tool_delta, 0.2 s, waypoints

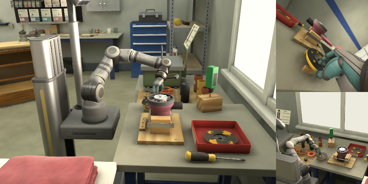R 93 476 1212, -10 94 -34, -49 -34 -80, 24, tips 13 21 104, 18 55 106, 4 61 105. Base. Camera 521, -1 34 94, 100 2 0

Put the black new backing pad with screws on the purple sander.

R500499504500500500485t502519495i500485495m500493498 B500500500
